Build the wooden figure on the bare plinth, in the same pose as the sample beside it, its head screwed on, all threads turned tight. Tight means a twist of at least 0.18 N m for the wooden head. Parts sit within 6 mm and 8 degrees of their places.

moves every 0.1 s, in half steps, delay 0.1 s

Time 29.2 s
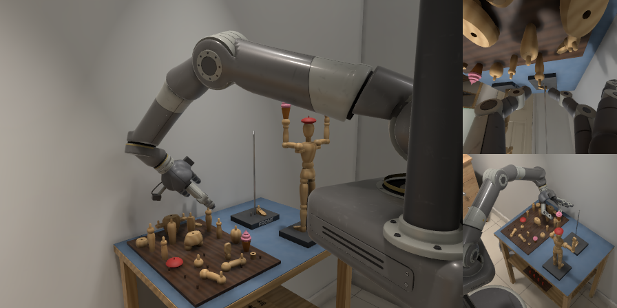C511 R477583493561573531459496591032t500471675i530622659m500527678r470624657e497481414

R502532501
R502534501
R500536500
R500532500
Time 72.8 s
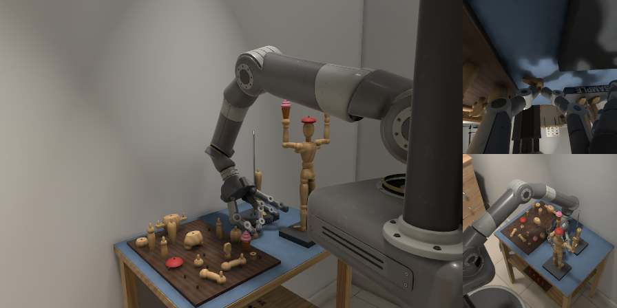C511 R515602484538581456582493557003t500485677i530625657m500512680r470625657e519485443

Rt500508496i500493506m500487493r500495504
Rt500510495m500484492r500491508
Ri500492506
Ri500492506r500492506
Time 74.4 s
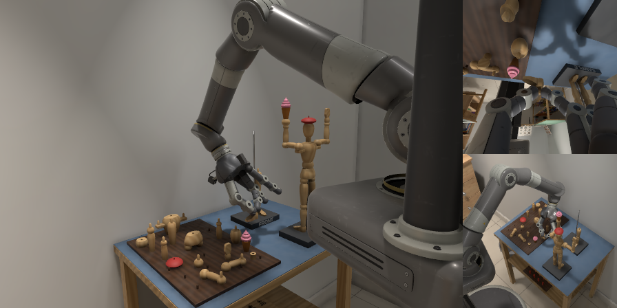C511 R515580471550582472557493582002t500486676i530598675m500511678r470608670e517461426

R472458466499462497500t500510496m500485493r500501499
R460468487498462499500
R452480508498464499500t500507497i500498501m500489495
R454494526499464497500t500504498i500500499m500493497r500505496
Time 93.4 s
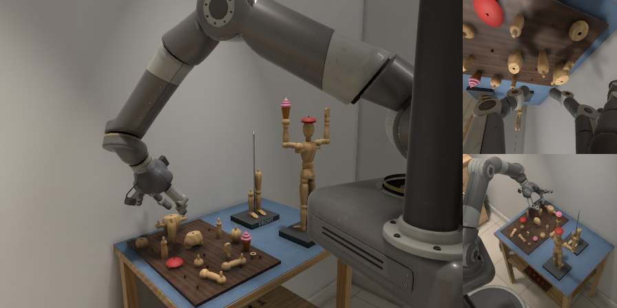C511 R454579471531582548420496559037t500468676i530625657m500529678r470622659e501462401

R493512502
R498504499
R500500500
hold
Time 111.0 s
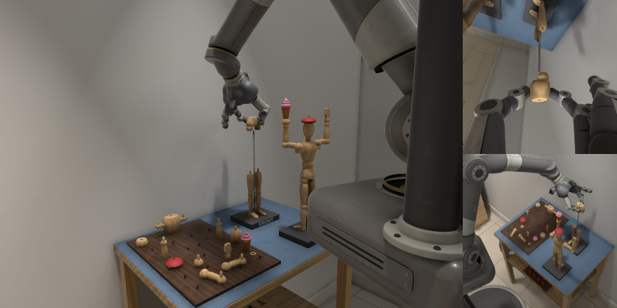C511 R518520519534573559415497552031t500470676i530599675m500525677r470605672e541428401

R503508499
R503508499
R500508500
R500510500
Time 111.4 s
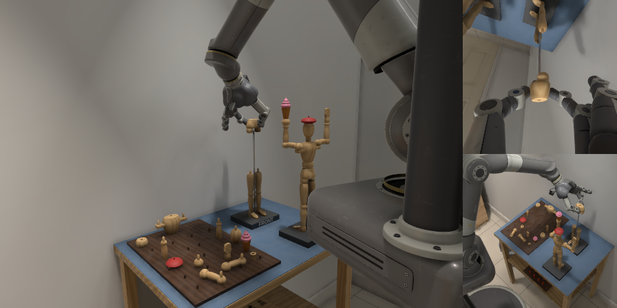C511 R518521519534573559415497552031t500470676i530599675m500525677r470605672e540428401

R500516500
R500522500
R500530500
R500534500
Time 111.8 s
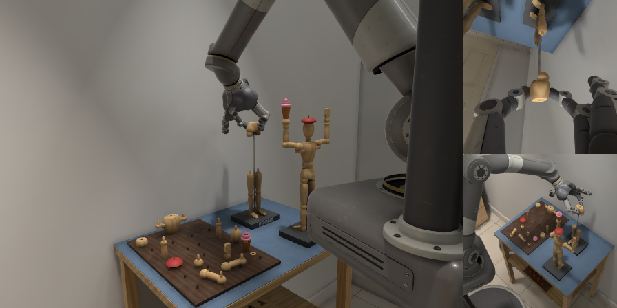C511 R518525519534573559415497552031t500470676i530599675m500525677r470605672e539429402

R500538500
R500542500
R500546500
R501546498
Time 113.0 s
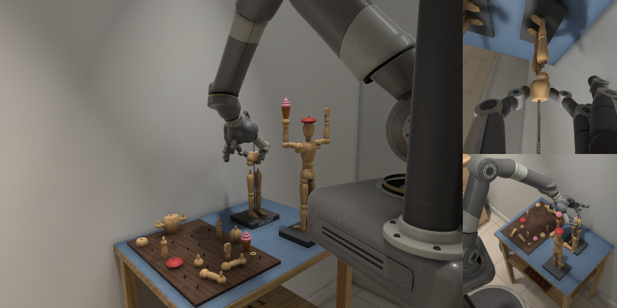C511 R518551519534573559415497552031t500470676i530599675m500525677r470605672e528438409

R500510500
R500506500
R500504500
hold
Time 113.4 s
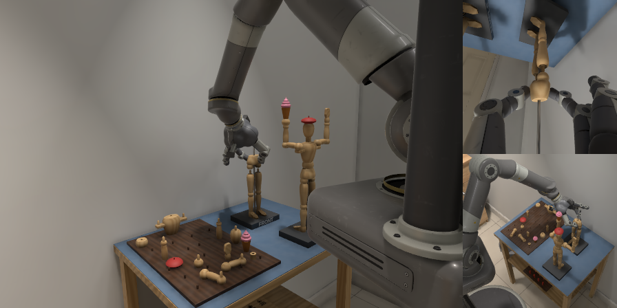C511 R518553519534573559415497552031t500470676i530599675m500525677r470605672e527439410

hold
hold
R500502500
R500504500
R500504500500498500500
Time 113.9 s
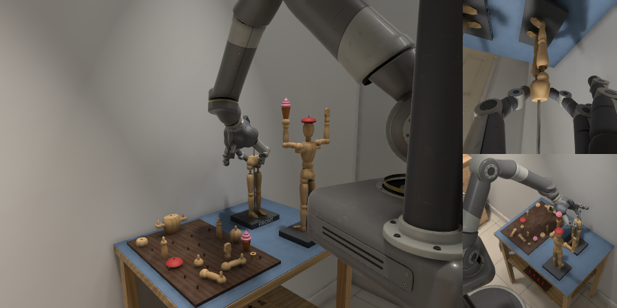C511 R518554519534573559415497552031t500470676i530599675m500525677r470605672e527439410

R500504500
R500506500
R500508500
R500510500
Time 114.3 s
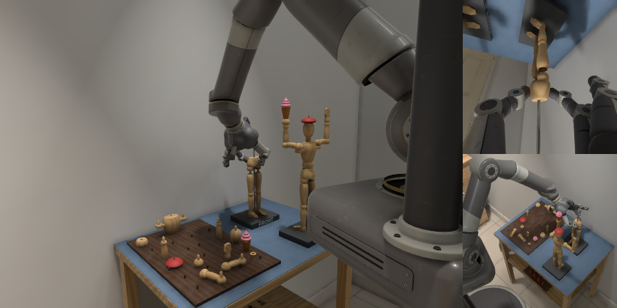C511 R518555519533573559414497552031t500470676i530599675m500525677r470605672e527440410

R500512500
R500512500t500513496m500485496
R500510500
hold
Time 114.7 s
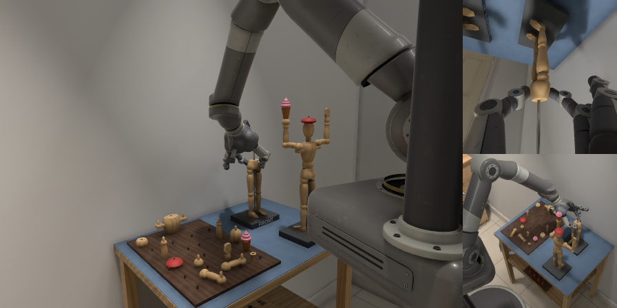C511 R518558519533573559414497552031t500470676i530599675m500525678r470605672e525441411

R500502500
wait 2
Rt500506498m500492498r500501499
Rt500499500m500499500r500501500
Rt500498500m500501500
Rt500497500m500503500r500502499
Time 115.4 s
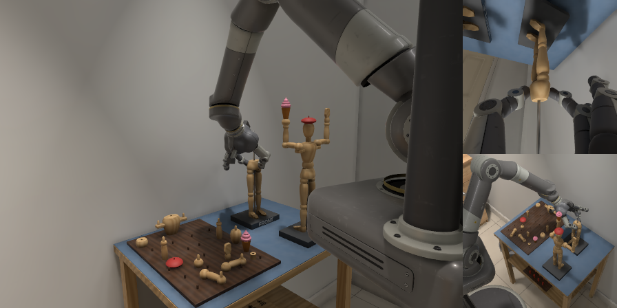C511 R518558519533573559414497551033t500469676i530599675m500526678r470604673e525441411

Rt500497500m500504500
Rt500494500i500507496m500508500r500506496
Ri500514491r500511492
Rt500497500i500519487r500513490
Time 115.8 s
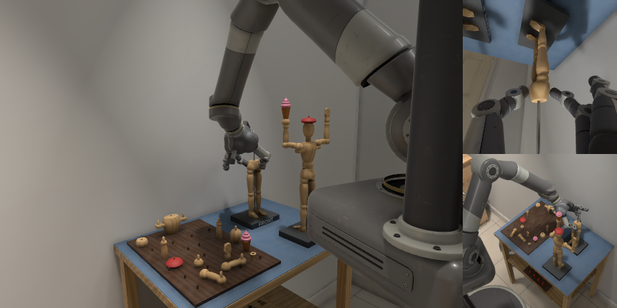C511 R518558519533573559414497551043t500465676i530602673m500531678r470608670e525441411

Ri500517487r500513490
Ri500513490r500509492
R495498492r500506495
R486492480i500504497r500503498
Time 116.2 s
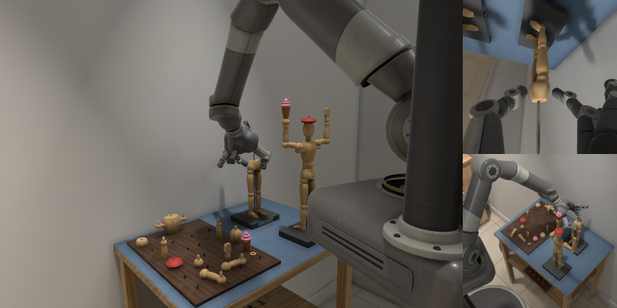C511 R518558519533573559414497552048t500463676i530622659m500535678r470622660e525441411

R468488465i500502499r500505496
R451486452497496501500r500503497
R433490444493490502500
R420494445490486505500
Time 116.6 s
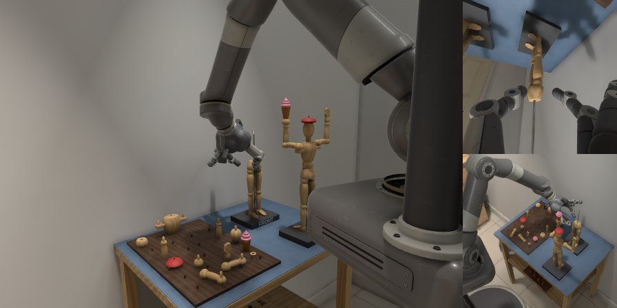C511 R509556510531574559413497549048t500463676i530624658m500535678r470625657e525439406

R410502448487482506500i500501499
R409508452485478505500
R408512454483476506500
R408514454483476506500i500502498
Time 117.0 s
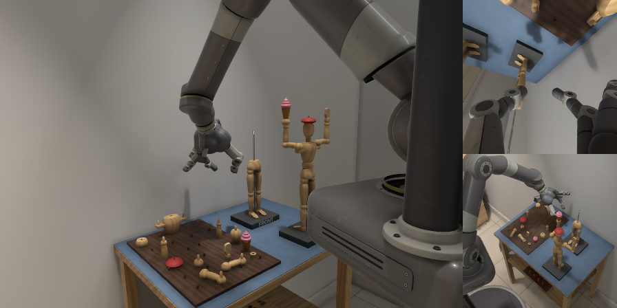C511 R490557499520581555407498536048t500463676i530623658m500535678r470625657e526437403

R408518455481474506500
R408522455479472505500
R410526456480472503500
R411532457480472503500
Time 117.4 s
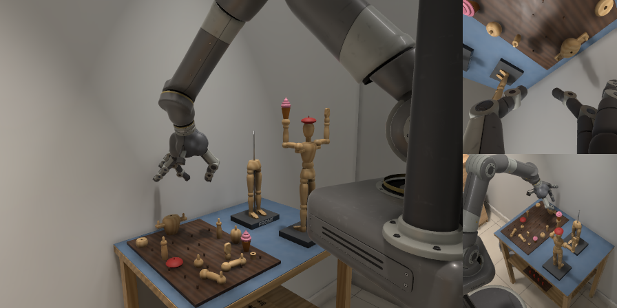C511 R469561488507589546401499517048t500463676i530623659m500535678r470625657e525439406

R411538457480472503500
R415544460480474501500
R419550460482474502500
R423558459483476500500
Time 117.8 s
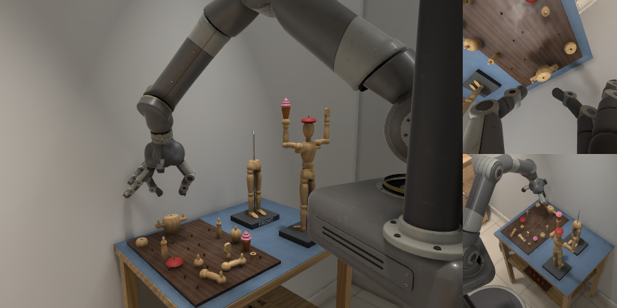C511 R449570479499594533400500497048t500463676i530623659m500535678r470625657e520446413

R433564462485480499500
R442568468487484500500
R451564476491488501500
R463558484496492500500
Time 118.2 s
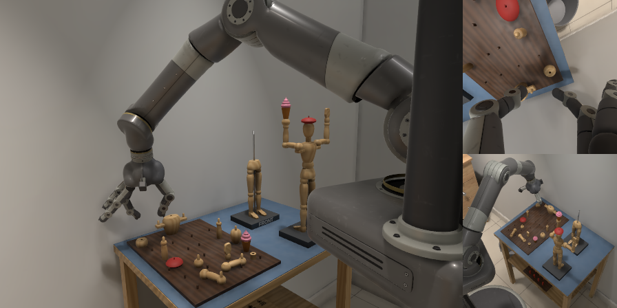C511 R435584470496597522402500483048t500463676i530623659m500535678r470625657e512459419

R473548492497494501500
R483536500
R492524505
R496512505
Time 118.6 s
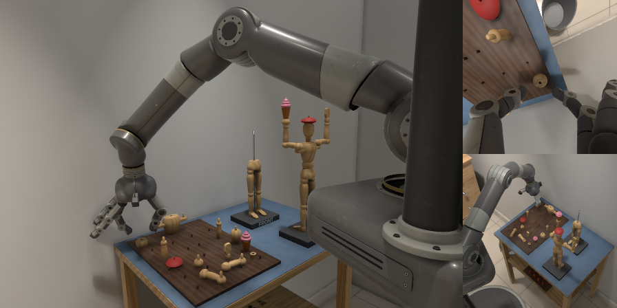C511 R430594469496598520402500479048t500463676i530623659m500535678r470625657e507469421

R499504502
hold
hold
R500500500
R500502500
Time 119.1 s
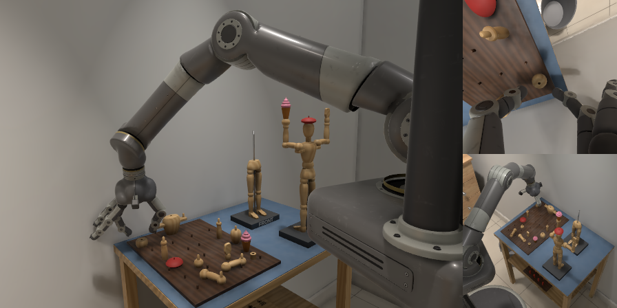C511 R429595470495598520402499479048t500463676i530623659m500535678r470625657e507471422

R500508500
R502514501
R503522499
R503524499
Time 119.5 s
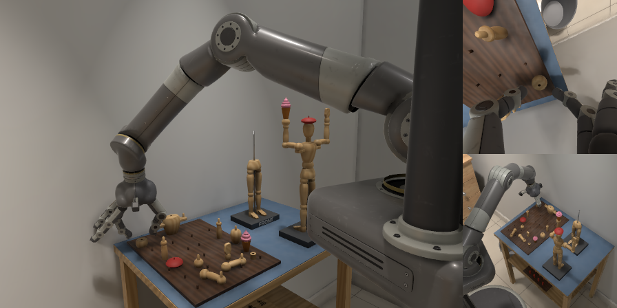C511 R429597470495598520402499479048t500463676i530623659m500535678r470625657e506472422

R500524500
R500522500
R500516500
R500510500
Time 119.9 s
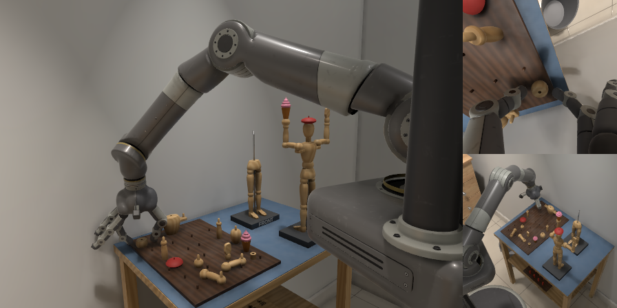C511 R429602470495598520402500479048t500463676i530623659m500535678r470625657e505475422

hold
R500502500
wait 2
Rt500504500i500502498m500496500
Rt500505500m500495500
Rm500495500
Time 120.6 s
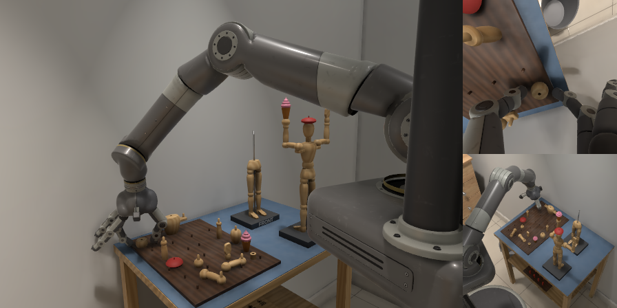C511 R429603470495598520402500479048t500463676i530623659m500534678r470625657e504476423

Rt500505500m500495500
Rt500505500m500495500
Rt500505500m500495500
R500502500t500505500m500495500
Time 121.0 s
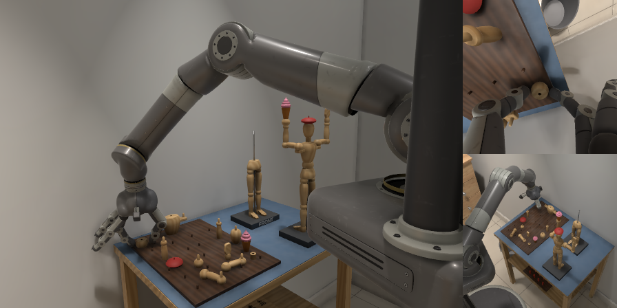C511 R429603470495598521402500479037t500468676i530622660m500528678r470625657e504476423

Rt500505500m500495500
Rt500501500m500499500
Rt500503499i500502498m500495498r500498502
Rt500506498i500498501m500491497r500493506
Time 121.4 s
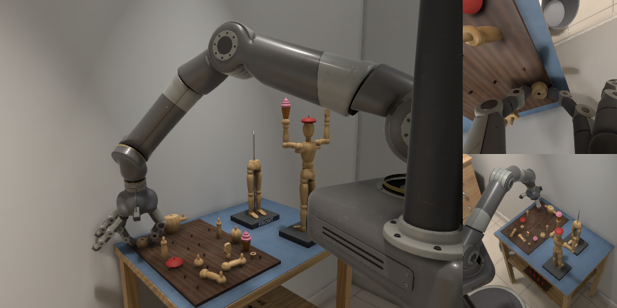C511 R430603470495598521402500479032t500470676i530622660m500525679r470625657e504476423

Rt500508497i500494505m500488496
Ri500492506m500490497r500492506
Rt500509498i500494505m500489497r500492506
Ri500495503r500492506
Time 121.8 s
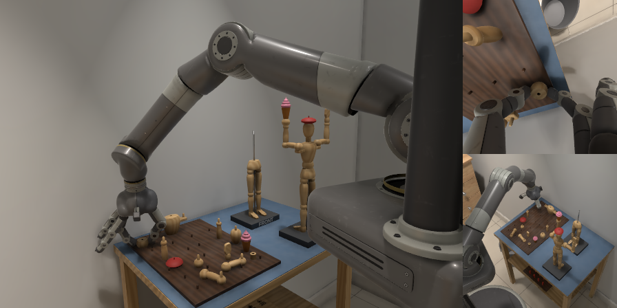C511 R430603470495598521402500479030t500471675i530612667m500524678r470617663e504476423

Ri500498501r500492505
Ri500498501r500492505
R498498499i500494503r500492505
R500486500i500494504r500492505
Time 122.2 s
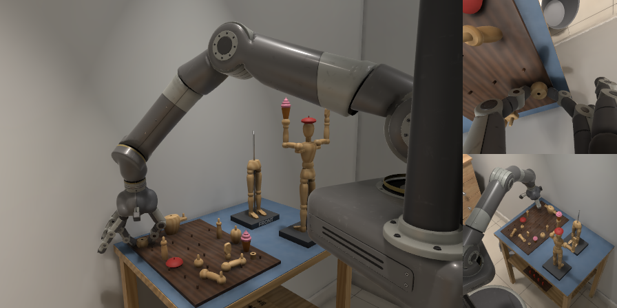C511 R430603470495598521402500479029t500471676i530608670m500524678r470607670e504476423

R503466499i500494504r500492505
R511444493500502500500t500505498i500495503m500492497r500493503
R519428488500506500500t500503499i500501499m500495498r500498501
R532416482500510500500i500505497r500503498
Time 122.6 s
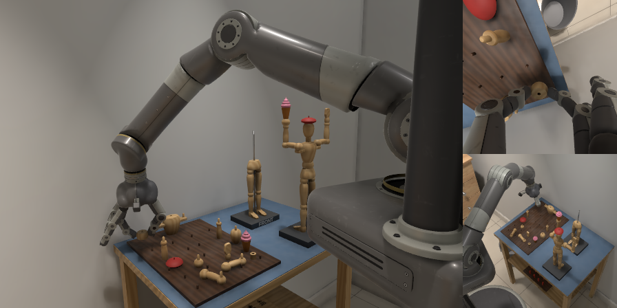C511 R431594468495598521402499480030t500471676i530601674m500524678r470598675e506470421

R544412478498512499500t500504499i500504497m500494498r500505497
R551412476498514499500t500505499i500501499m500492498r500503498
R555414478498518499500t500506498m500491497r500499501
R559416479501520498500t500507498i500495502m500490497r500496502
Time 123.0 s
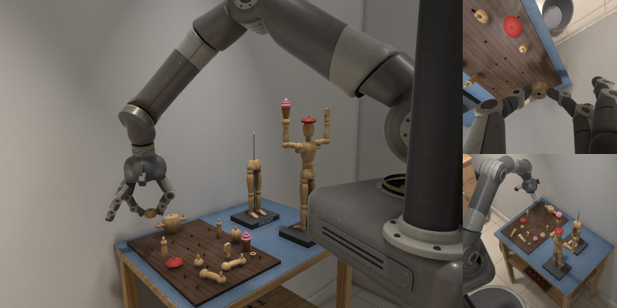C511 R440575464496598521401498490030t500471676i530604672m500524678r470602673e515453416

R561418484501520498500t500508498i500494503m500489497r500494503
R564420489499522497500i500494503
R567420497499524497500i500494503m500488496r500496502
R568422506499524497500
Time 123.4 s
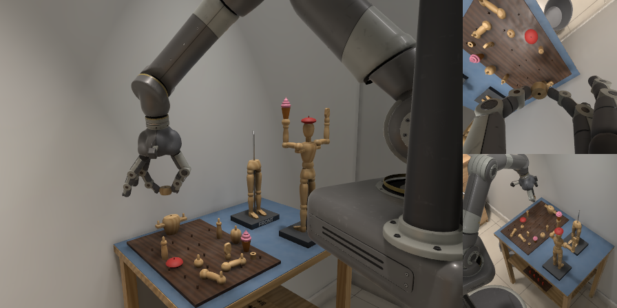C511 R454557461500598522400498506029t500472676i530599674m500524678r470597675e527439408

R570424513499524497500
R570426524499524497500
R569430534499526497500
R567434544501526498500
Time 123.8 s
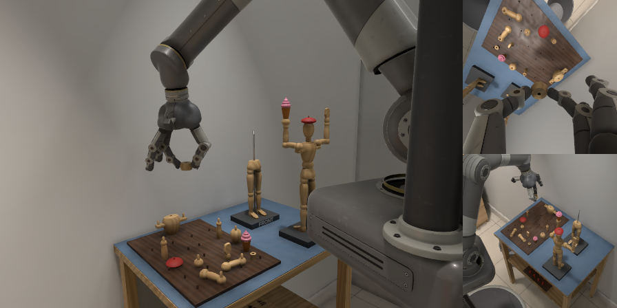C511 R469541464504598521403499523029t500471676i530595676m500524678r470595676e539429402

R566438552501524498500
R566444558498524499500
R564448564498522499500
R564454570501522498500t500506498i500499500m500490497
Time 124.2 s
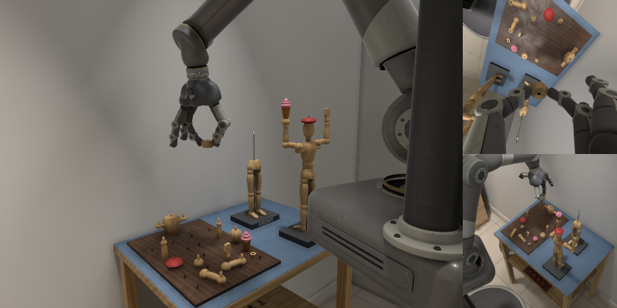C511 R484528475507598520409499541029t500471676i530595676m500524678r470595676e547425401

R561458571501520498500t500504499i500501500m500494498r500501499
R560464575501518498500i500505497r500505497
R560470580500518500500t500503499i500508496m500495499r500508496
R559486582500516500500i500508496r500509496
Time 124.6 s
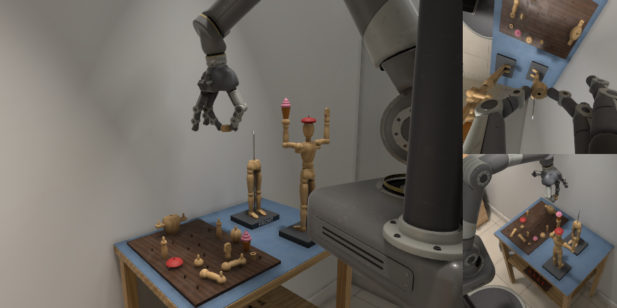C511 R497519492511598519416499554030t500471676i530597675m500525678r470597675e550425404

R559500582501514498500i500507496r500507496
R555510576503510499500
R549514569502506501500
R545512557t500504499m500493498
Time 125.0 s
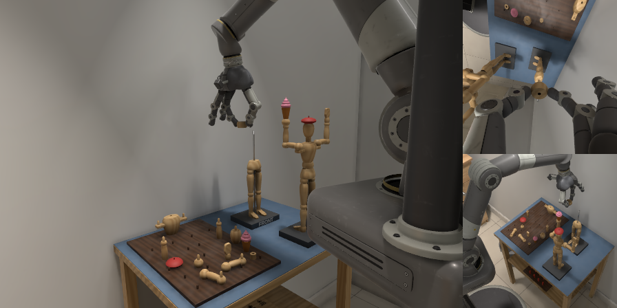C511 R510519509513598517421499561030t500471676i530605671m500525678r470605671e550429413

R538508548i500501500m500494498r500501500
R529504536r500501500
R521502525i500501500r500501500
R512500515
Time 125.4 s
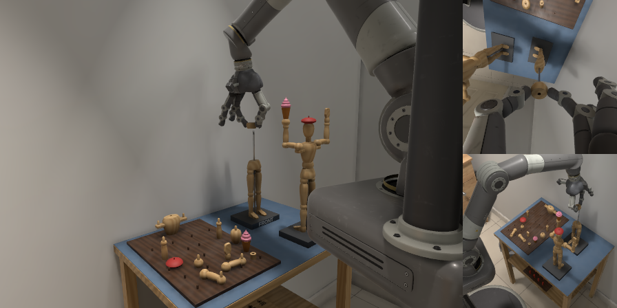C511 R517521518513598517421499562030t500471676i530606670m500525678r470606670e551432419

R506500507
hold
R500500500
hold
hold
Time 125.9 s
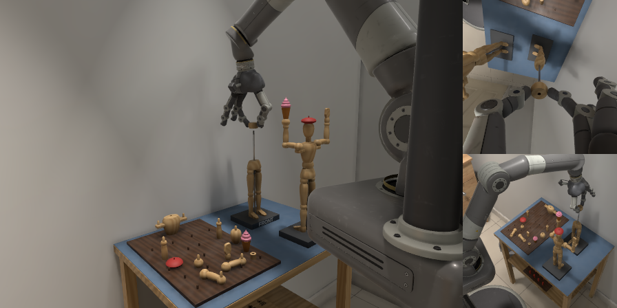C511 R518521520513598518421499562030t500471676i530607670m500525678r470607670e551433421

R500502500
R502506501
R502508501
R500508500
R500508500
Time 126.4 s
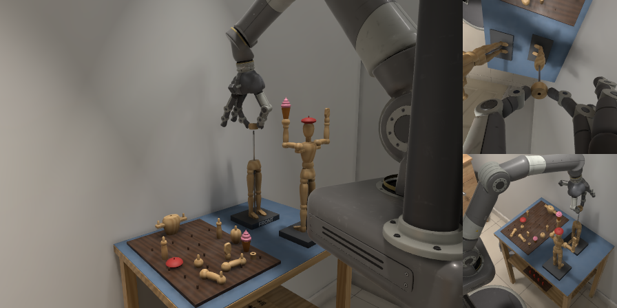C511 R519522520513598518421499562030t500471676i530607670m500525678r470607670e551433421

R500508500
R501508498
R501510498
R500516500
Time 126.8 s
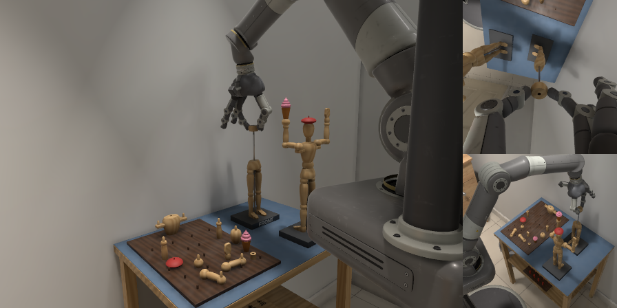C511 R519524520513598518421499562030t500471676i530607670m500525678r470607670e551433421

R500524500
R500530500
R500532500
R500536500
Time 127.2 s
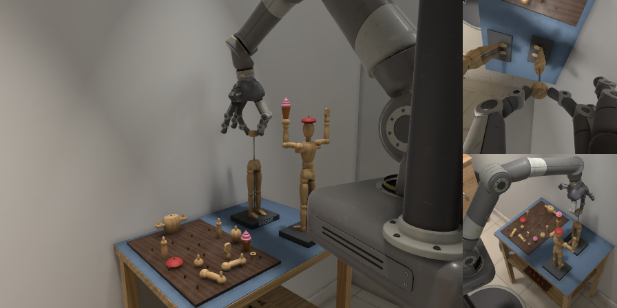C511 R519529520513598517421499562030t500471676i530607670m500525678r470607670e551434422

R502542501
R502542501
R500540500
R501538498
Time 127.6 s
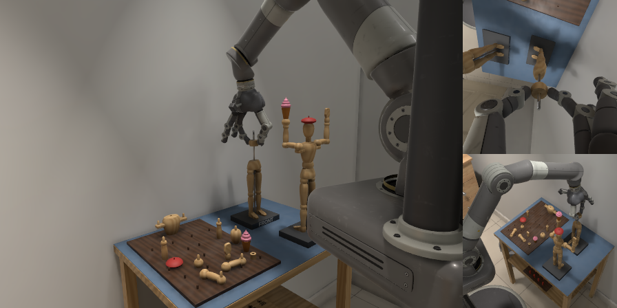C511 R519538520513598517421499562030t500471676i530607670m500525678r470607670e550436424

R501536498
R500532500
R500526500
R500520500
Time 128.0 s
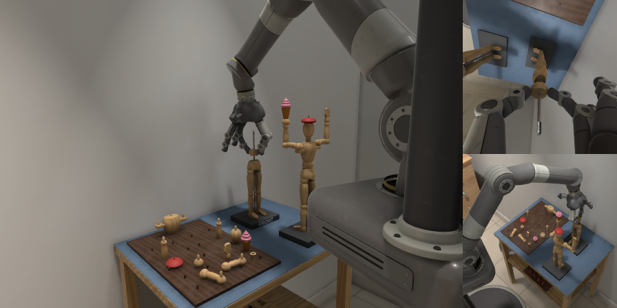C511 R519546520513598517421499562030t500471676i530607670m500525678r470607670e548438426

R500514500
R500510500
R500506500
hold
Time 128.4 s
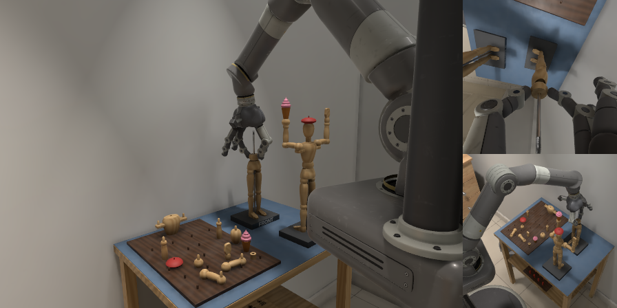C511 R519549520513598518421499562030t500471676i530607670m500525678r470607670e548439427

R500502500
hold
hold
hold
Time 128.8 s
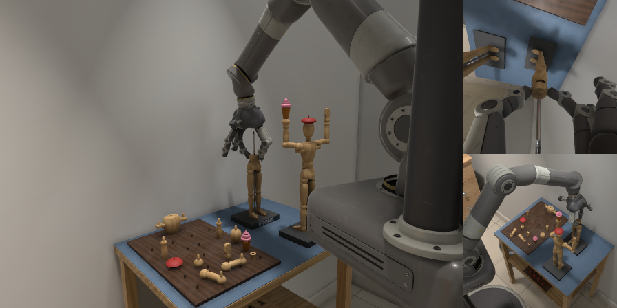C511 R519550520513598518421499562030t500471676i530607670m500525678r470607670e548439427

Rt500502499m500497499
Rt500501500m500499500
Rt500498500m500501500
Rt500497500m500503500
Rt500496500m500504500
Rt500492500i500505497m500510500r500505497
Rt500484500i500511492m500517500r500511492
Rt500482500i500514490m500519500r500514490
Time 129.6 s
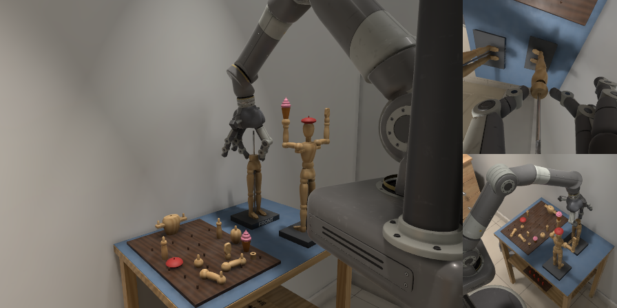C511 R519550520513598518421499562043t500465676i530609669m500532678r470609669e548439427

Rt500486500i500512491r500512491
Ri500508494r500508494
Ri500504496r500505496
hold
